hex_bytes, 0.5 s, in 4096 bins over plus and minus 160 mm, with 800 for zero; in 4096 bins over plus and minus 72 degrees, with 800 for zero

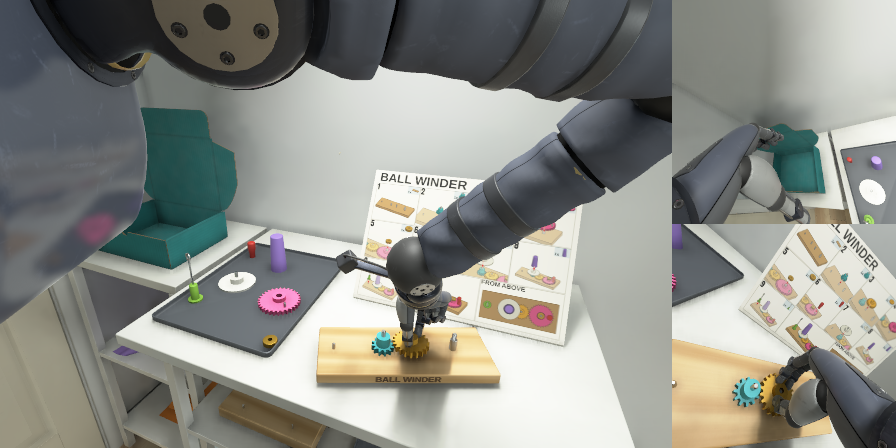R 129 420 502, 0 100 0, 41 0 91, 15, tips 16 34 123, 24 64 125, 5 64 124, -10 43 56, -22 42 51. L -323 -73 786, 0 100 0, 1 0 -100, 96, tips 15 12 123, 21 -106 124, 4 -106 125, -13 -107 122, -28 -104 102. Camera 476, 0 39 92, 100 0 0

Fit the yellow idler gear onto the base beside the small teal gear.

7FF800842800800800C8A7EC6E08578118A98228018AC839800800800800800800800800800800800800000800800800800800800800800800800800800800800800
